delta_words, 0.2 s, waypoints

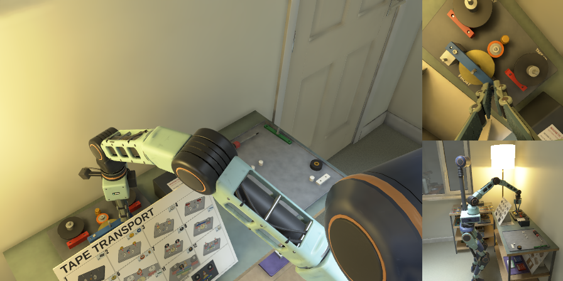R -252 956 683, -1 100 0, -16 0 99, 8. Base. Camera 1056, 0 70 72, 100 0 0

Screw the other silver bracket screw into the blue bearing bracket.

R cw 25 open 10 B500500500
